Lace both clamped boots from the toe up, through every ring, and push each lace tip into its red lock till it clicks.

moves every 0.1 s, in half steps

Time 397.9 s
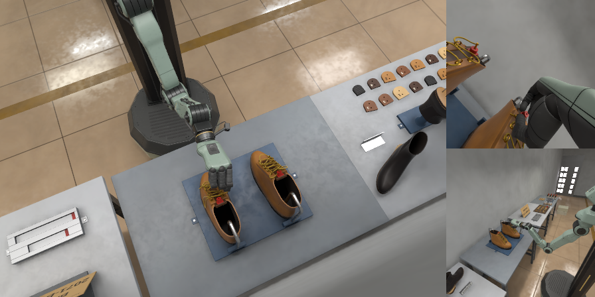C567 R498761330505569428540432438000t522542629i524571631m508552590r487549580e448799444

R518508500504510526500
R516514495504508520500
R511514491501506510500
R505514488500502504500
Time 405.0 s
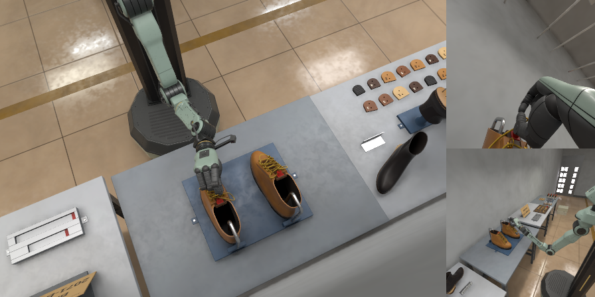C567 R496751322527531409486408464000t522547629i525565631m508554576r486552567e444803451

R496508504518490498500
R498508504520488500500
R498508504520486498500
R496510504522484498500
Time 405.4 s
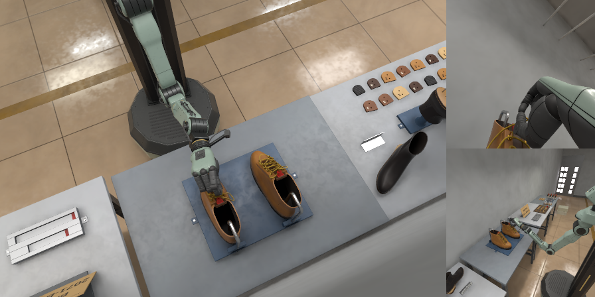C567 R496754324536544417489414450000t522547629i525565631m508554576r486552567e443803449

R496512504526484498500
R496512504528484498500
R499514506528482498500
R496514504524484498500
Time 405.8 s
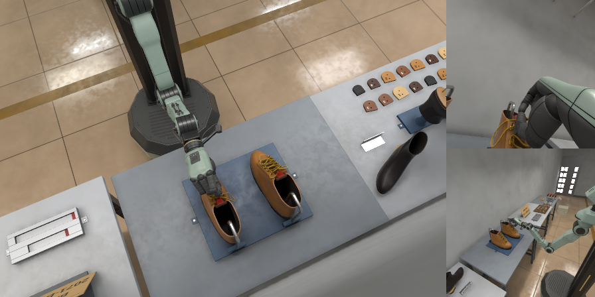C567 R496757325546558433495426432000t522547629i525565631m508554576r486552567e441801445

R496516502520486498500
R498514500516490499500
R498514498
R498510496
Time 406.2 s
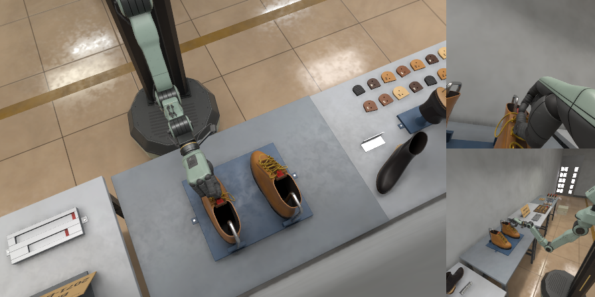C567 R496760326550564441499433426000t522547629i525565631m508554576r486552567e440800443

R500506498
hold
hold
R498500498500498498500
R494502497500496496500
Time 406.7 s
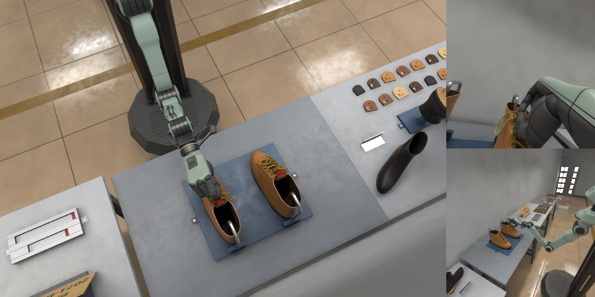C567 R496761325550564441499433426000t522547629i525565631m508554576r486552567e439800443

R494502497500496496500
R494502497
R494502499
R494502499
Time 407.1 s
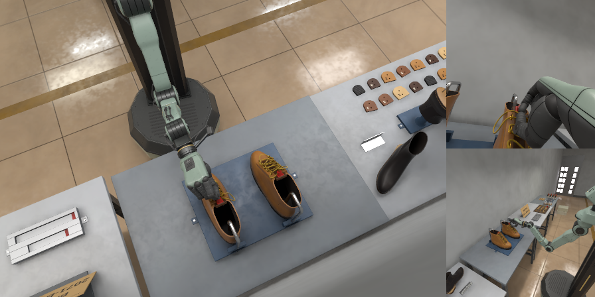C567 R494762325553563442499433426000t522547629i525565631m508554576r486552567e438801443

hold
hold
hold
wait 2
R496500498
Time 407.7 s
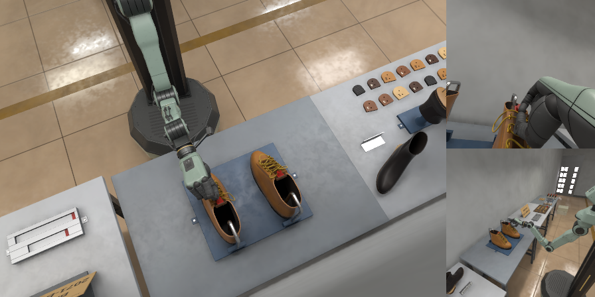C567 R494762325553563442499433426000t522547629i525565631m508554576r486552567e438801443

R492502495500502504500
R492504495501510510500
R494504495501516516500
R497504494500518522500
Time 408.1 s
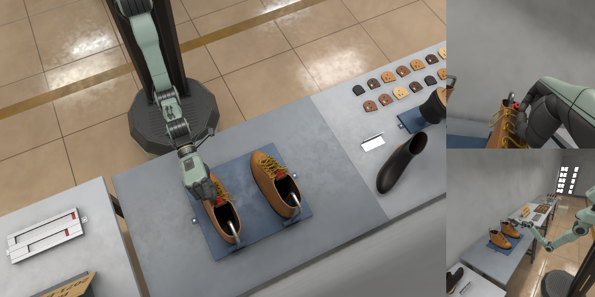C567 R492763323544566440499433426000t522547629i525565631m508554576r486552567e439800442

R498504496500520524500
R498502498500522524500
R500500498500522522500
R500500500499514514500
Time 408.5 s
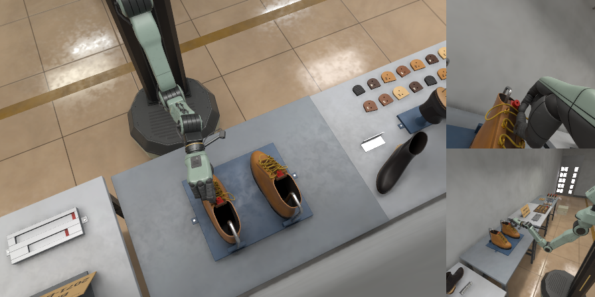C567 R491764322525572435499433426000t522547629i525565631m508554576r486552567e445798442

hold
hold
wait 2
Rt501505497m500500501r500500501
Rt500501498i500499498m500499506r500498506
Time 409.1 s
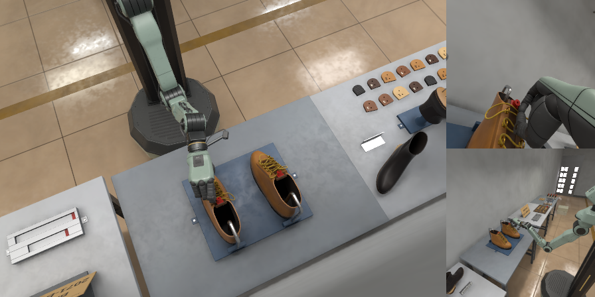C567 R490764322519572434499433426000t522547629i525565631m508554576r486552567e446798442

Rt500497500i499504500m500498510r500500508
Rt500495500i499506500m500499510r500498510
Rt500495501i499506501r500498508
Ri499504501m500500504
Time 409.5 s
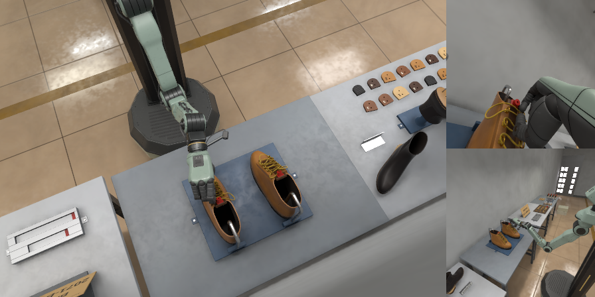C567 R490764322519572434499433426000t522543628i524570630m508553587r487549578e446798442

R498494502
R497488510m500500502
R491484515500496500500
R487484513502486498500i500499500
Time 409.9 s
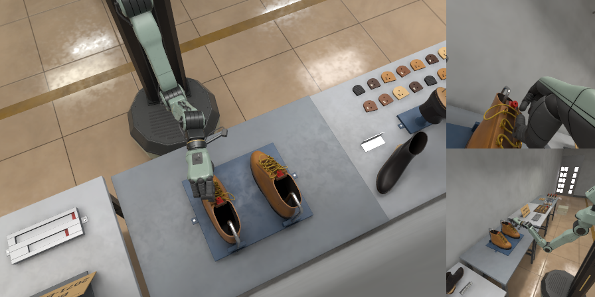C567 R489762324520572434500432426001t522542629i524572631m508552589r487548580e445798442

R482490506502478496500
R480496498499472494500
R481502492499468494500
R481502490499468494500
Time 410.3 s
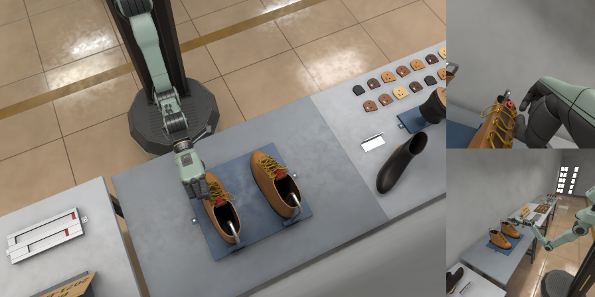C567 R486761325535572440512433427001t522542629i524571631m508552589r487548580e438799440

R485506489499470492500
R491510487499472492500
R495510486500480496500
hold
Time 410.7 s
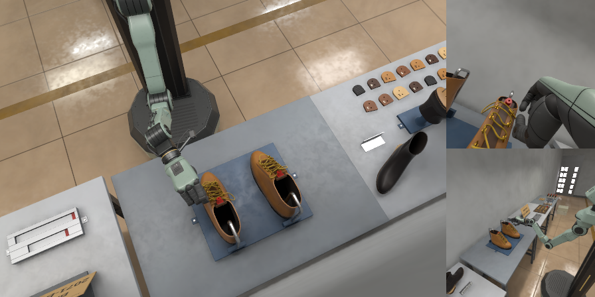C567 R484762322549570448524432431001t522542629i524571631m508552589r487548580e432798437

R502500500500498498500
hold
hold
R498504498514504495500
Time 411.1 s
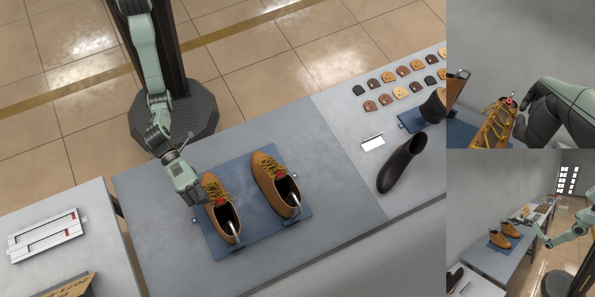C567 R485762322550569448524431431001t522542629i524571631m508552589r487548580e432798437

R498504496527506490500
R500504496531508487500
R500504496531508487500
R500504496531508487500
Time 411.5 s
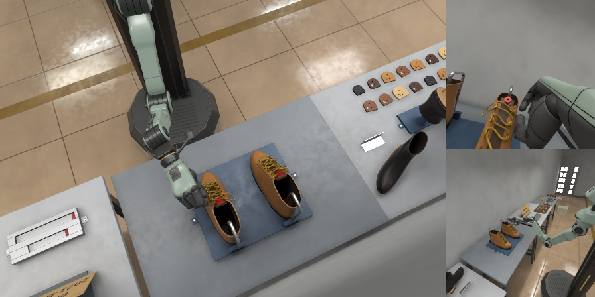C567 R485764322554575461514447417001t522542629i524571631m508552589r487548580e433794432

R500504496531508487500
R502508496529508487500
R504508496523506490500
R506508496514502495500
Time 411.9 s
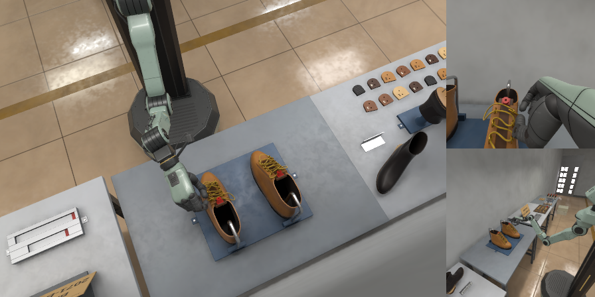C567 R485765321560576475505465406001t522542629i524571631m508552589r487548580e433791428

R506508497
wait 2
R500500500
hold
Rt500502500i500497499
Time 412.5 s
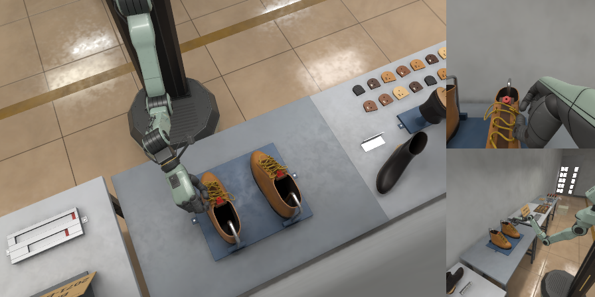C567 R486767321560576476505467406001t522542629i524571631m508552589r487548580e434790427

Rt500505500i501494500
hold
Rt500504500i501494499
Rt500503500i501494499
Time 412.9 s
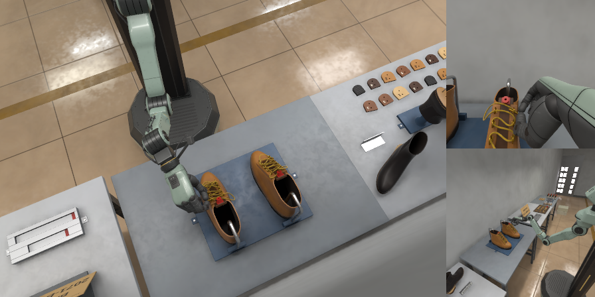C567 R486766321560576476504467406000t522547629i525567632m508552589r487548580e433790427

Rt500504500
Rt500500499i500497498
R496504500t501503498i501494496m500500498r500500498
R488506499t501505497i502491495m500499496r500500496
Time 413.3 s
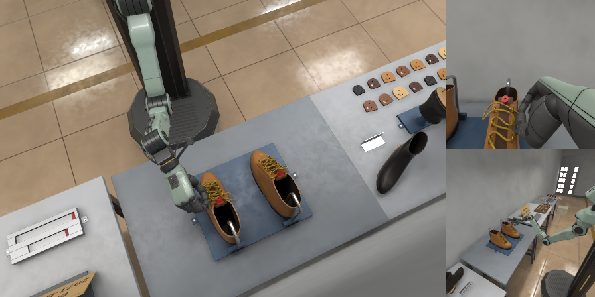C567 R485767321560576476505467406000t522548628i525564631m508552588r487548579e433790427

R480502498i501494497
R476498496t500503499i500496498m500500496r500500496
R476490498m500500496r500500497
R478480502m500500496r500500497
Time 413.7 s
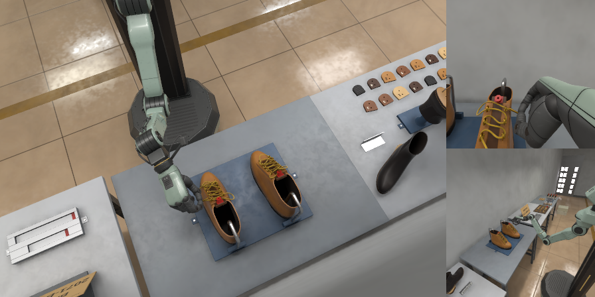C567 R480766320560576476505467406000t522548629i525564631m508552583r487548574e431790427

R483466508498502502500i501496498m500500497r500501497
R489452509495504506500m500501497
R496442500489506515500
R499438492486510523500r500501499
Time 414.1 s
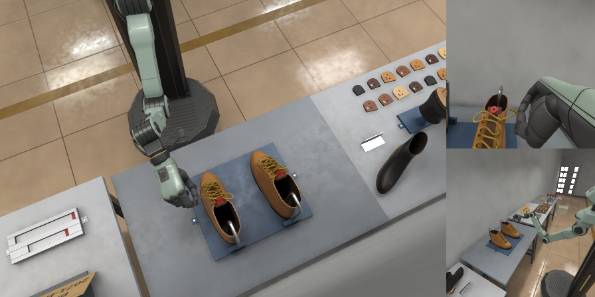C567 R477755321553579469504461408000t522548629i525564631m508553580r487549572e432787424

R503442488484512527500r500501499
R505444486482512528500
R503450488482510526500
R501458490486508521500
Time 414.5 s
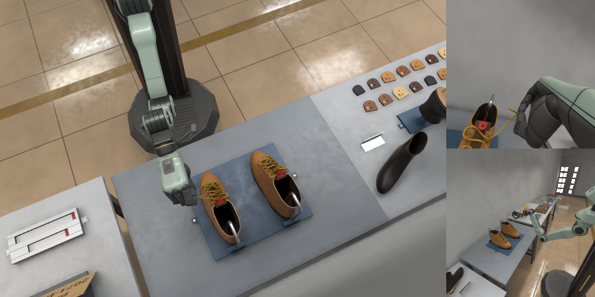C567 R477743317534583455505451413000t522548629i525564631m508553580r487550571e438781419

R501476494491506511500
hold
R500500500500500500500
hold
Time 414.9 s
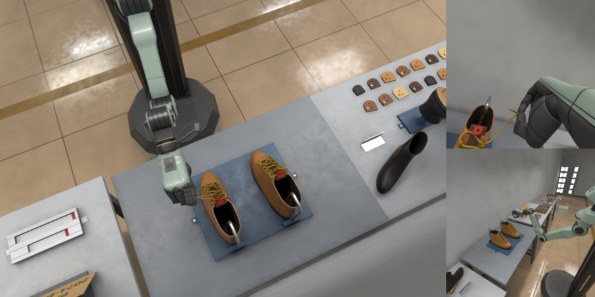C567 R477741317530583453505449414000t522548629i525564631m508553580r487550571e440780418

hold
hold
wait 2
R506502505491506513500
R513502511484510523500
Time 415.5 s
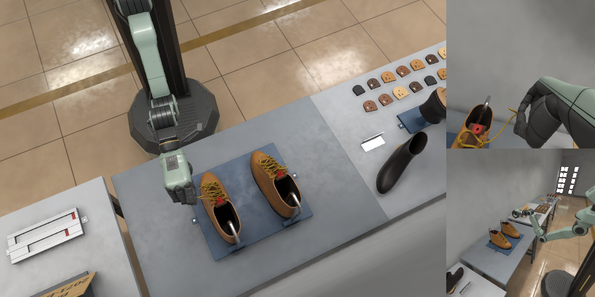C567 R478742317524582448506446416000t522548629i525564631m508553580r487550571e442781419

R515504515482512528500
R515504515480514528500
R513504515480514528500
R513506515482512528500t501504498i501495497m500500499r500500499
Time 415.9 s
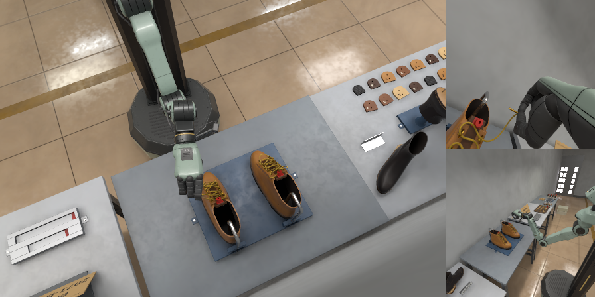C567 R480742320501576435511436424000t522548629i525564631m508553579r487550571e449785426

R515506513482512528500i500496498r500501499
R515506513482512526500i501495497m500501499r500501499
R513506513480512526500t501505498m500501498r500501498
R513508513480514528500t501503498i501496498r500500499
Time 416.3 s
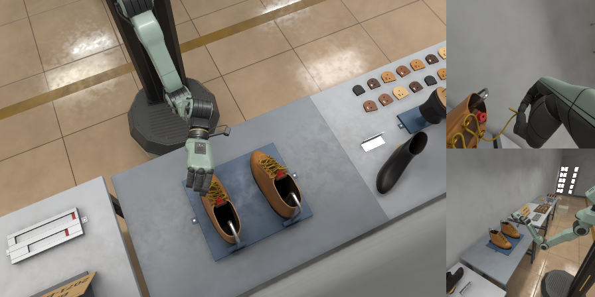C567 R482743322480564426518428433000t522548629i525564631m508554578r487551569e454790434

R513506513482514528500t500504498m500499500
R513506511482512526500m500500501r500499501
R513508511480512526500t500503499m500500501
R513510511482514528500t500504498
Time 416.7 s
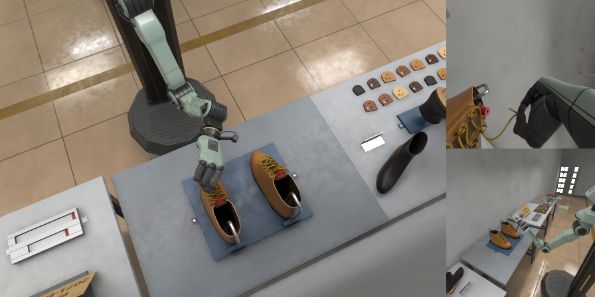C567 R484744325461547421527424441000t522548629i525564631m508554578r487550569e456794441

R513506511482514528500t500503498m500500501r500500501
R513508511480512528500
R511510511480512528500
R509508509482512526500
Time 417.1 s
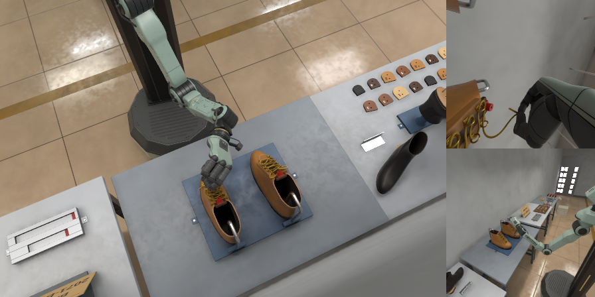C567 R486744327445526420538423449000t522548629i525564631m508554579r487550570e457796446

R509508509482512526500
R511508509480514528500
R511508509480514528500
R511508509482512528500
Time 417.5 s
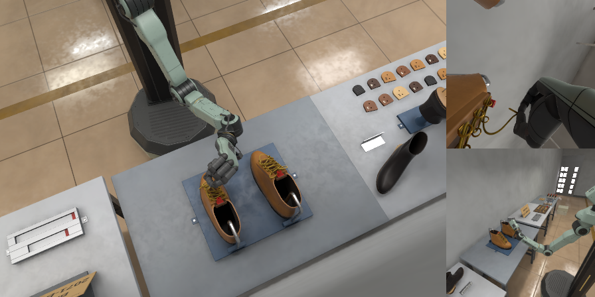C567 R488745329435502424549425456000t522548629i525564631m508554579r487550570e457798449

R510512505482512526500
R510516501482512524500
R510516495489508517500
R507516489t501504498
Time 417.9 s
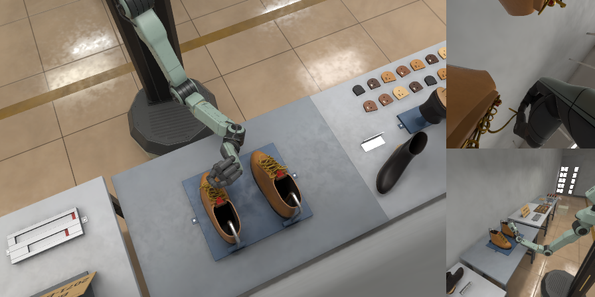C567 R490748329431484430557429460000t522548629i525564631m508554579r487550570e457798449

R503508492
R500502496500500500500
hold
hold
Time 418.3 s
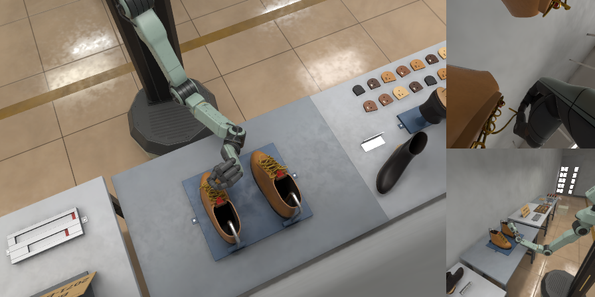C567 R490749329431484430557429460000t522548629i525564631m508554579r487550570e458797448

R502504496
R503508494502498498500
R503506492
R501506494
